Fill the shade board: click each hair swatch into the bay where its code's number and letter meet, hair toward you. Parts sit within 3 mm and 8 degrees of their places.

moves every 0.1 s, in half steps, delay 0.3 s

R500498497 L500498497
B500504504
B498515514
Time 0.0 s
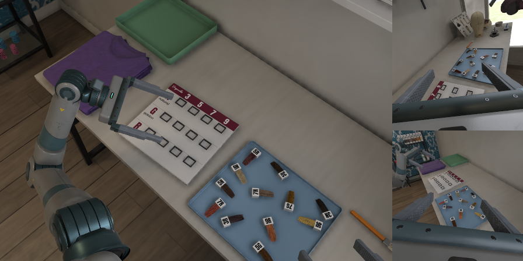C557 R574690304470547583595521522128e602726198 L484709399593534486480514403128e386758380

B496529528
B494543542
B492553552
B491560558
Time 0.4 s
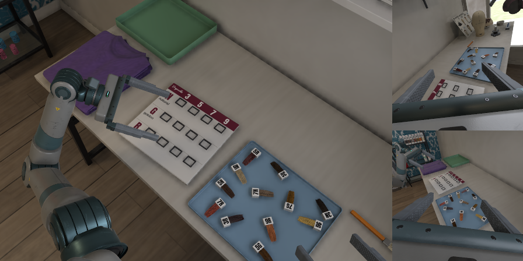C557 R572690309468546583594521525128e602726202 L479709402593534489483514402128e383758381

B490562560
B490559558
B491553553
B493544544
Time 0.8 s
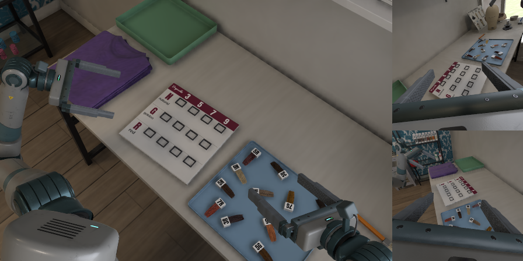C557 R546690345456547577590521539128e595726239 L441709423594534503498513401128e353758386

B496531532
B498516517
hold
hold
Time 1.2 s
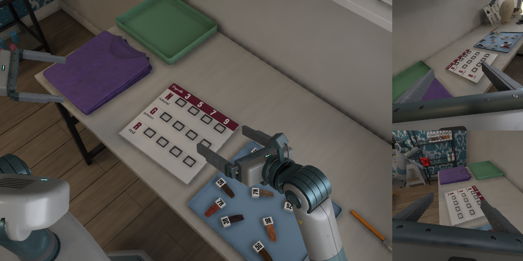C557 R518690373445547569583521551128e581726278 L403710435593533516512513402128e319758386

hold
hold
hold
hold
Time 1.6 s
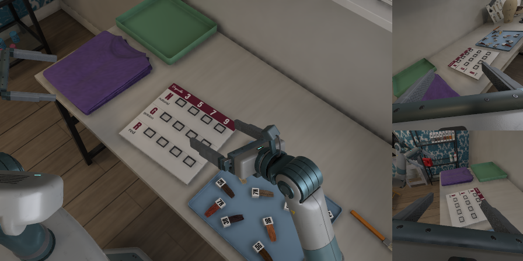C557 R516690375444546569582521553128e578726285 L400709435592534518514514402128e313758385

hold
R502500497500500500460
R501510498500498497460
R502526501496498492460
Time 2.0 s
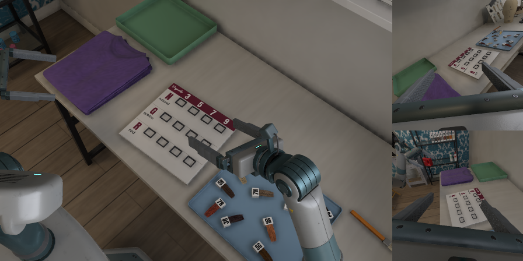C557 R515690376444547568582521553128e578726285 L399709436592534518514514402128e313758385

R504554505492496487500
R507582507487494481500
R511616512482490473500
R517640514478488468460
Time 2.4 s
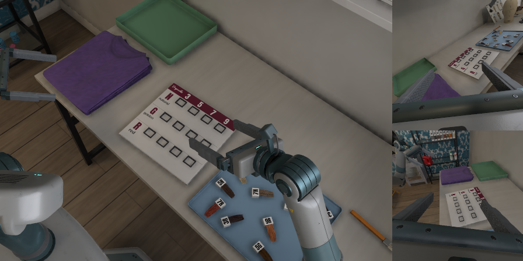C557 R515692376444549568582520553128e578726285 L399709436592534518514514402128e313758385

R520656517475486463500
R524662514474486460500
R527662514474486460500
R528658512474486460500
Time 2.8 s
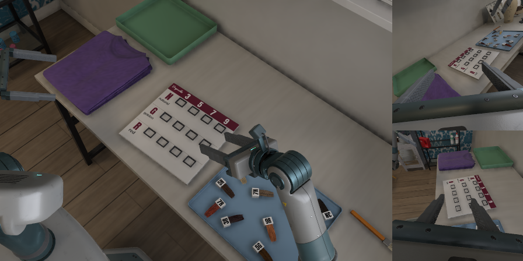C557 R518713379450564558581513557070e576730286 L399709436592534518514514402128e313758385

R528642512476488464500
R526620508480490466500
R521590505484492474500
R515562503489496480500
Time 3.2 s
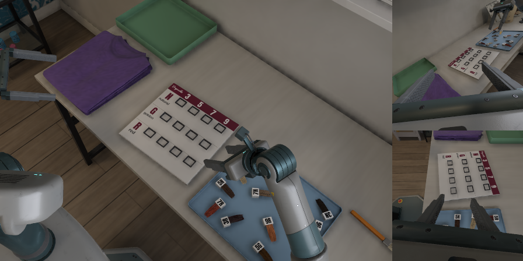C557 R522737382460580545579505562070e574733288 L399709436592534518514514402128e313758385

R510536500
hold
hold
hold
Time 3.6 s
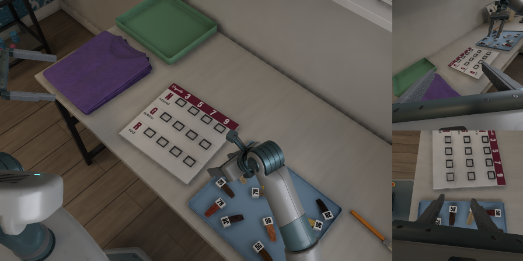C557 R524749383469587537577500564070e573734290 L399709436592534518514514402128e313758385

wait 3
R500496497
hold
hold
R501530488500496500471
R502562480500494500500
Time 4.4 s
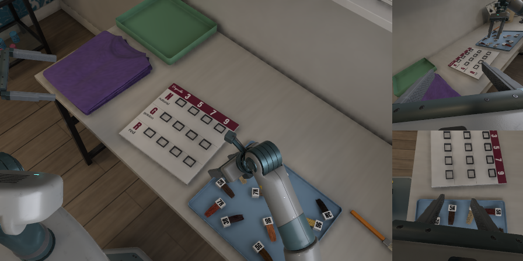C557 R525750382470588537577500564070e573734290 L399709436592534518514514402128e313758385

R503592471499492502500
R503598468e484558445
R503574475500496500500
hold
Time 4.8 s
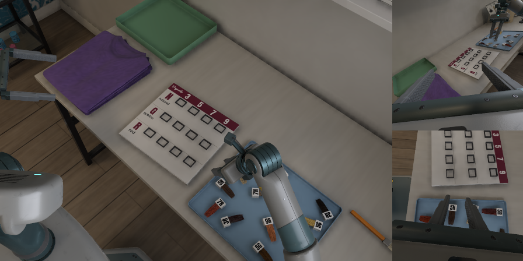C557 R525753382469588536576500565041e573736289 L399709436592534518514514402128e313758385

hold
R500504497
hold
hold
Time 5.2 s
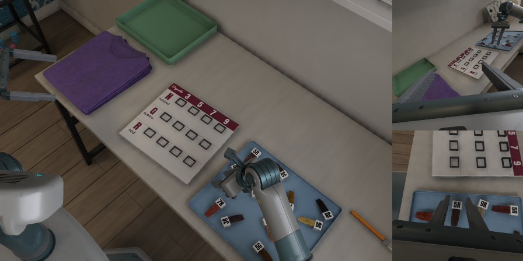C557 R525766378468588535574500567041e571743282 L399709436592534518514514402128e313758385

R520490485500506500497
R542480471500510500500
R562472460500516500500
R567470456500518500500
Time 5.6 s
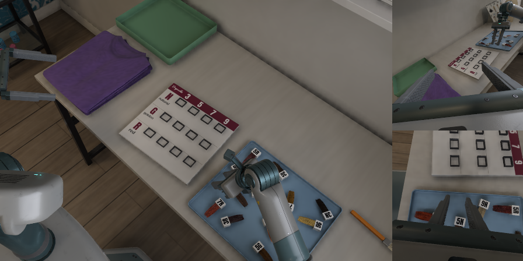C557 R525767378468588535574500567041e571743281 L399709436592534518514514402128e313758385

R550476467
hold
hold
hold
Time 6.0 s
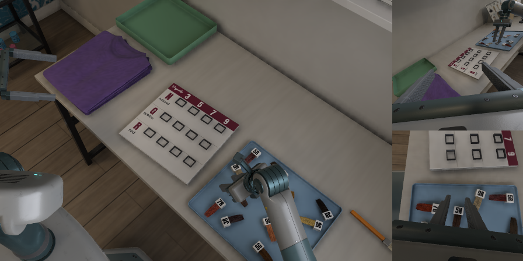C557 R533763372471588538579500561038e574740272 L399709436592534518514514402128e313758385

hold
hold
R501518498500500500503
R501536498
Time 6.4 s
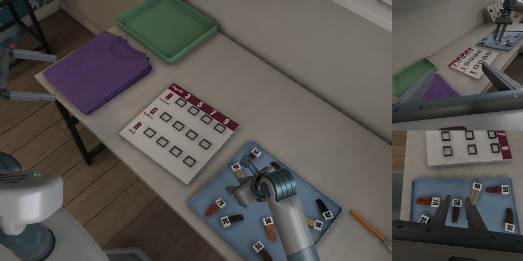C557 R536762371472588538580500559038e574739271 L399709436592534518514514402128e313758385

R501542498
R501534498
hold
R500510497500500500460
R500502497500500500460
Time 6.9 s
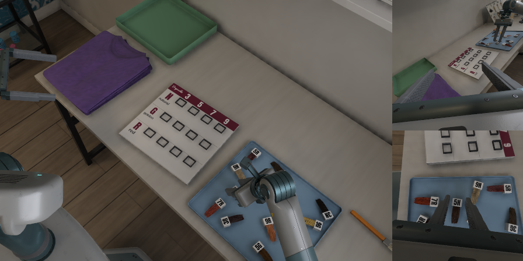C557 R536766371472588538580500559041e574741270 L399709436592534518514514402128e313758385

R500500497500500500467
hold
hold
hold
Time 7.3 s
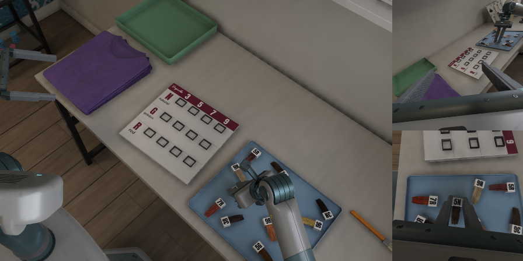C557 R536768371472588538580500559027e573742269 L399709436592534518514514402128e313758385

R501480498
R500462500
R496446509501504498500
R490444522500510500500
R480448547500522500500
R470454572500534500500
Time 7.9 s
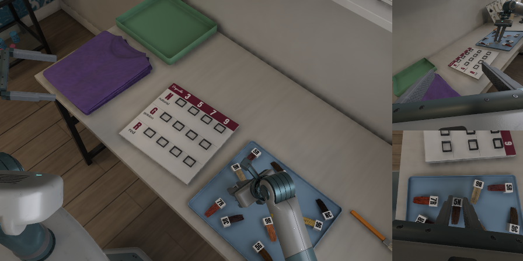C557 R536765371472588538581500559027e573741270 L399709436592534518514514402128e313758385

R458464602500550500500
R448474624501560498500
R442484640501568498500
R440490646501572498500
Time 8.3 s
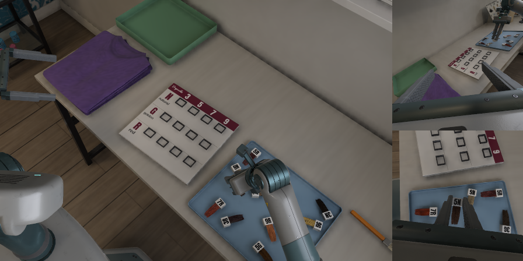C557 R533758379476588540587501549027e574738278 L399709436592534518514514402128e313758385

R438494649503574500500
R436494648503574500500e415476665
R436496648503574500500e414456659
R439500647502574497500e410436654
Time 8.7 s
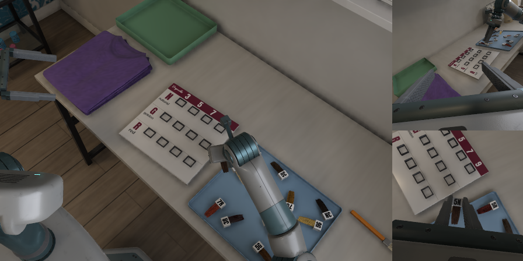C557 R525756400492589545599501516027e567738302 L399709436592534518514514402128e313758385

R439504647502574497500e403422649
R440508646504572498500e391420643
R446512630504566498500e390422626
R454516612503556500500e395436602
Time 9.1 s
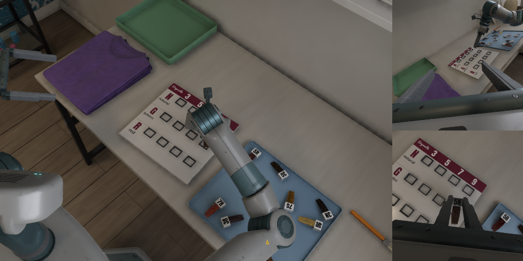C557 R515756423510589544597500477027e555733327 L399709436592534518514514402128e313758385

R466520584503542500500
R476522559503530500500
R487518532503518500500
hold
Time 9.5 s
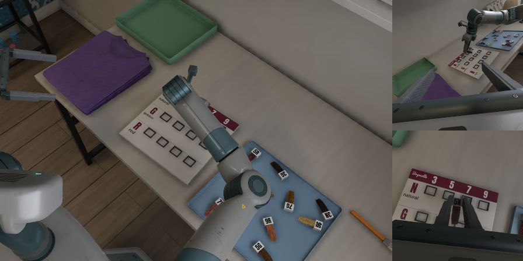C557 R507759445526589538583500444027e535719351 L399709436592534518514514402128e313758385

hold
hold
hold
R498508499
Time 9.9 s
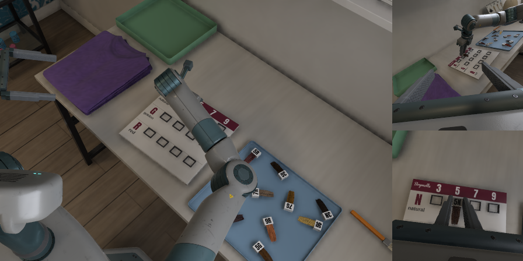C557 R505761449530588537578500438027e530719354 L399709436592534518514514402128e313758385

R496516499
R496520499
R498520499
R500520497
R500522497
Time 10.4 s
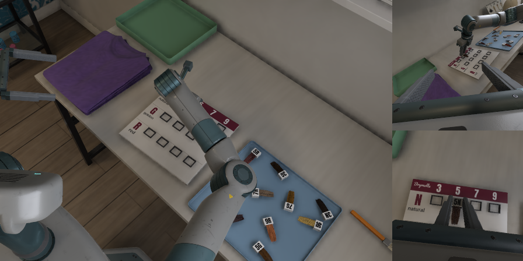C557 R505762449529588537578500438027e529719354 L399709436592534518514514402128e313758385

R500524497
R500530497
R501526498
R501522498
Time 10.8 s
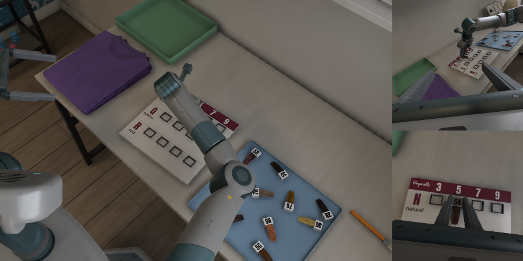C557 R505765449530588537578500437027e529721354 L399709436592534518514514402128e313758385

R501510498
R501496498
R501494498
hold
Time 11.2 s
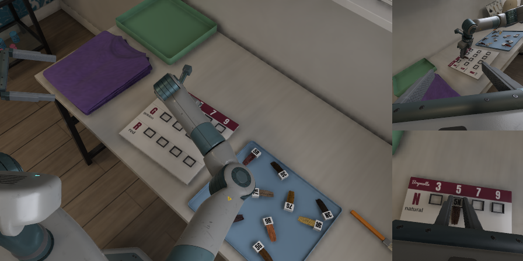C557 R505766449530588538578500437027e529722353 L399709435592534518514514402128e313758385

hold
hold
hold
R500496500499500502515
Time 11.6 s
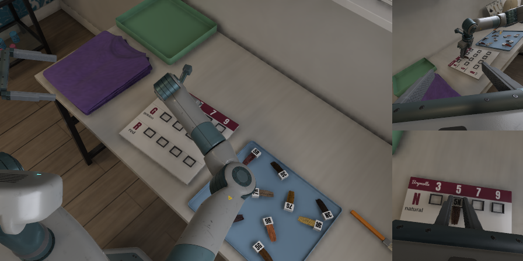C557 R505766449530588537578500437027e529722353 L399709436592534518514513402128e313758385

hold
R500494497
R500492497500500500500
R500478497
R502464497
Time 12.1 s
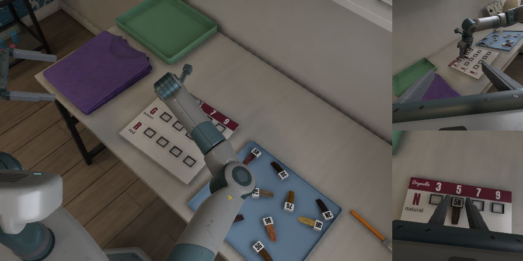C557 R505766450529588537578500437042e529721354 L399709436592534518514514402128e313758385

R508454491
R520452482
R538456466501502498500
R559460451501504498500e564468467
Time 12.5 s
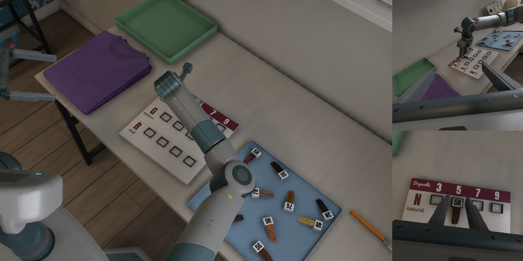C557 R505763450529588537578500437042e529720354 L399709436592534518514514402128e313758385

R584470432501506498500e588472447
R604478417503508500500
R614486406503508500500
R620492401501510498500
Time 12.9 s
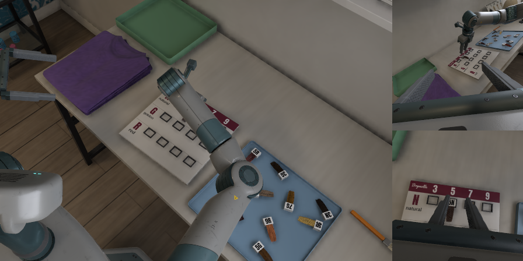C557 R509757446530588537578500437042e535717352 L399709436592534518514514402128e313758385

R621498399501510498500
R623502400501510498500
R621508399502510497500
R620514401502508497500
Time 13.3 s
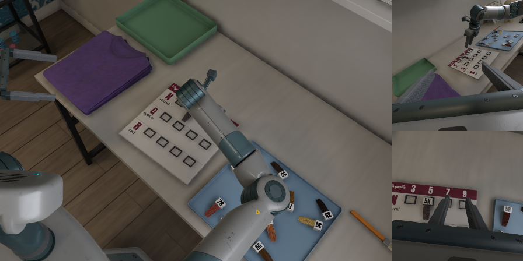C557 R525754433532587537575501434042e550715340 L399709436592534518514514402128e313758385

R609522410502508497500
R595526423
R571530440501506498500
R550532457
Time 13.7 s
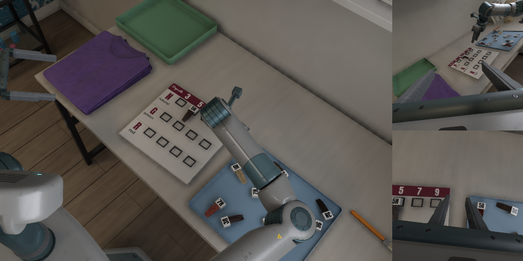C557 R546755416536586537571501430042e567718319 L399709436592534518514514402128e313758385

R528526473
R515514486
hold
hold
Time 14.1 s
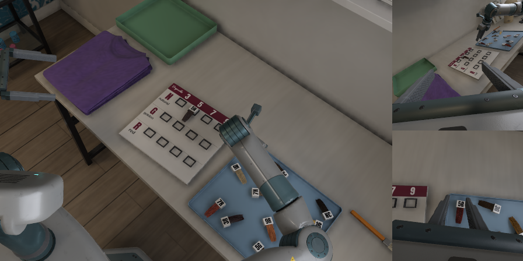C557 R556760408537585537570501428042e571720310 L399709436592534518514514402128e313758385

hold
R501518498
R501536498498500499500
R502542497
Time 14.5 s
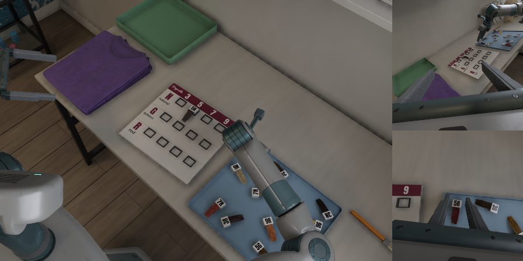C557 R558762406537585536569500428042e571721308 L399709436592534518514514402128e313758385

R500534497
R500518497
R500508497500500500460
R500502497502500501460
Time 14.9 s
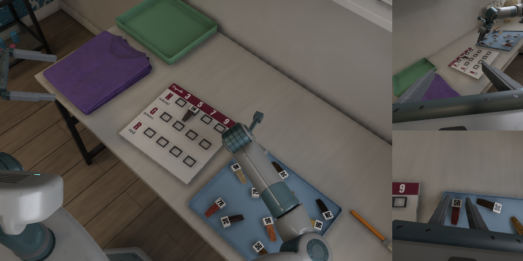C557 R558766406538586536569500428042e571723308 L399709436592534518514514402128e313758385

R500500497502500501470
hold
hold
hold
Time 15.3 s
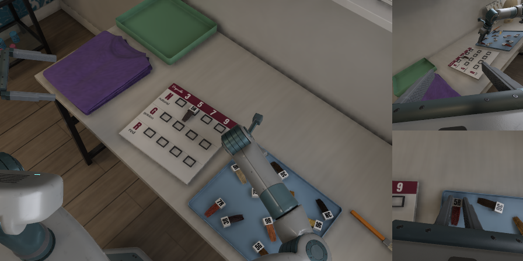C557 R558768406538586536569500428027e571724307 L399709436592534518514514402128e313758385

R500480497
R498460499
R487444501
R472442502
R442448503498498499500
R414454508498496499500e478472556
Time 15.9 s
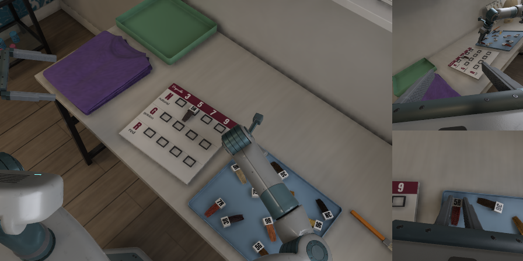C557 R558766406537585536569500428027e571724307 L399709436592534518514514402128e313758385

R377464512500494500500e470458572
R349474514500492500500e461438587
R330484516500492500500e454420597
R323492516500492500500e437424607
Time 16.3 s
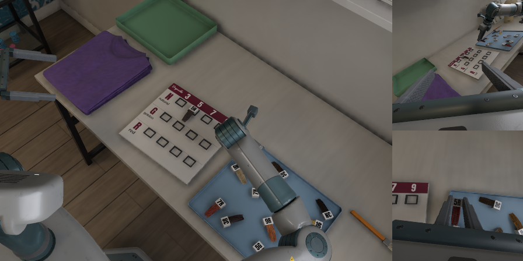C557 R549758407537585536570500429027e569718315 L399709436592534518514514402128e313758385

R320498516499492502500e426424609
R319502515499490502500e411440611
R319506515499490502500e399440610
R322512515499490502500e391460604
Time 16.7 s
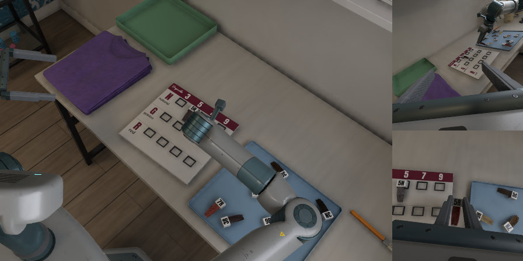C557 R524755411536585538573500431027e560707331 L399709436592534518514514402128e313758385

R339514514e392470593
R360520512499494502500e400474577
R394522509500494500500e422482556
R423522505e441490539
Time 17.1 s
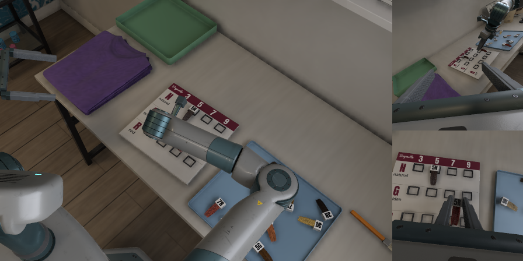C557 R500756413535585539576499435027e549700343 L399709436592534518514514402128e313758385

R456518501
hold
hold
hold
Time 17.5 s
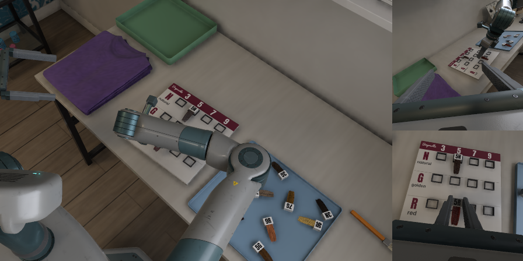C557 R481760416533585540578499437027e536697354 L399709436592534518514514402128e313758385

hold
hold
R498506499502500501500
R498516499
R498520499
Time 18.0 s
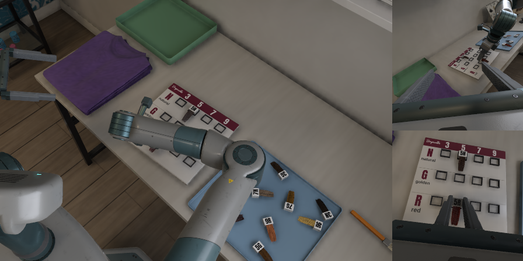C557 R478761416533585540578499437027e534697355 L399709436592534518514514402128e313758385

R498520499502498501500
R498520499
R500522497
R501524498
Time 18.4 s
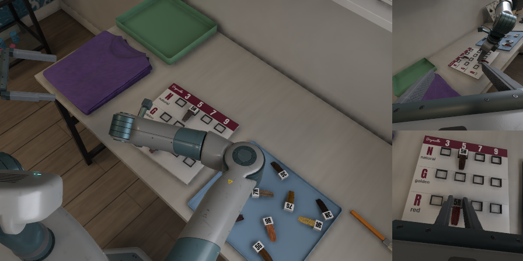C557 R478763416533585540578500437027e533699355 L399709436592534518514514402128e313758385

R501526498
R501526498
R498522499
R498510499
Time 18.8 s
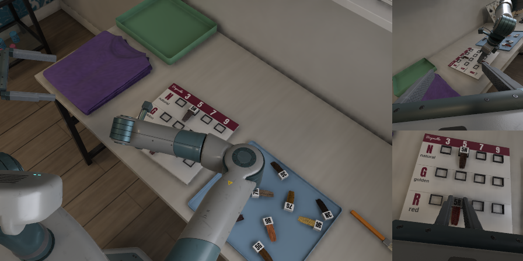C557 R478765416533585542578500438027e534700355 L399709436592534518514514402128e313758385

R500496497
R500492497
hold
hold
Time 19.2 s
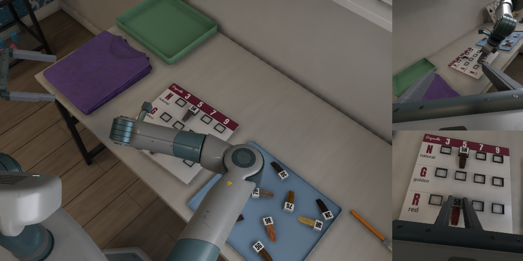C557 R478766416533585542578500438027e533701355 L399709436592534518514514402128e313758385

hold
hold
hold
R498494499499500502515
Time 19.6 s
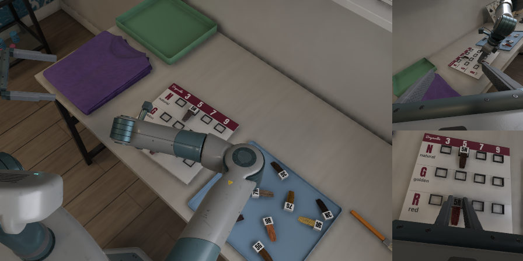C557 R478766416533585541578500438027e534701355 L399709436592534518514514402128e313758385

R498496499
R500498497
R500496497500500500500
R501480496
R503466495
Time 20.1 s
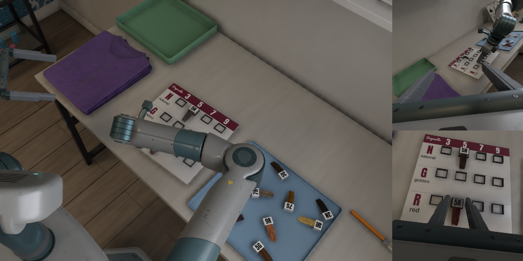C557 R478765416532585541578500438042e534700355 L399709436592534518514514402128e313758385

R513456492502494501500
R528454488500486500500
R554456479500470500500
R581462468499456502500
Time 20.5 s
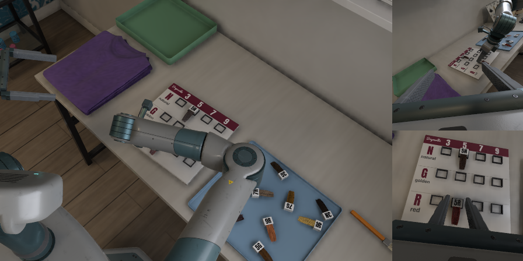C557 R478763416532585541578500438042e534699355 L399709436592534518514514402128e313758385

R611470456499440502500e647472373
R634478447499428502500e668478332
R647488439499420502500e667484302 Le501498498
R654496437499416502500e650490285
